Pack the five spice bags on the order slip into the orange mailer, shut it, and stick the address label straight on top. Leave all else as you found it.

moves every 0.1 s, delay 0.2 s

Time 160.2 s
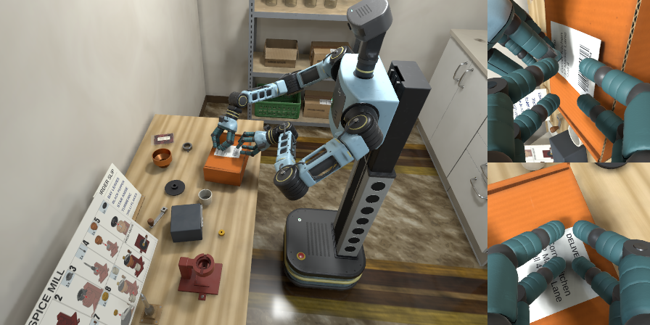C545 R473739512463569438414500552006t519489631i519511631m481511631r481489631e559705587 L498736509415550517549586490016t519516631i519484631m481484631r481516631e539700425

L512498497
hold
Rm500505502
Rm500505503 L501500500
hold
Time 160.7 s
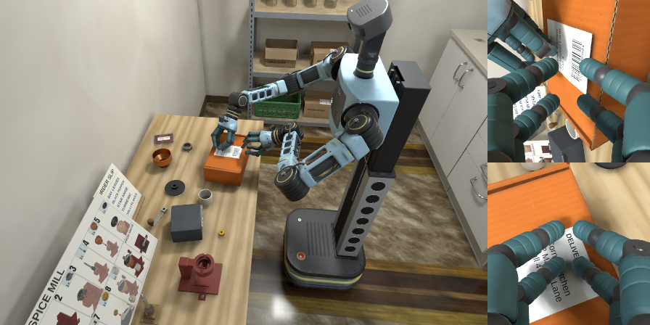C545 R473739512462569438414500552006t519489631i519511631m481510631r481489631e559705587 L503735508415550517549586490016t519516631i519484631m481484631r481516631e540700424

Rt500497500i500502500m500508503r500497500 Lt500502500i500498500m500498500r500502500
R501500500t500486500i500514500m500522502r500485500 L499499495t500514500i500486500m500486500r500514500
R501492500500501499500t500483500i500517500m500528501r500483500 L497498486500501500500t500517500i500483500m500483500r500517500
R500487500501505498500m500531500r500486500 L495497472500502500500
R500486500502511497500m500522498 L492496459i500492500e508482455
R501490499503517496500m500501499 L491494446500503500500t500502500e515474443
R501495499503520496500i500501500m500491500 L490492436500503501500e524468435
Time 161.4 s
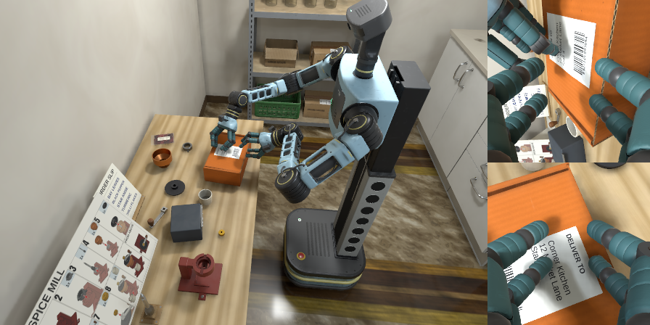C545 R473737513462570439415500553035t519474631i519525631m481531632r481475631e558705587 L502735505415550518549586490045t519531631i519470631m481470632r481530632e541699420

R501498499503521496500m500489500 L489492430500503500500e534463432
R500499500503522495500 L488492428500503500500e542460435
R500499501504522495500 L488492432500503500500
R500499500504522495500m500498500 L489492438500503500500
R500500501504522495500e493500487 L492494450
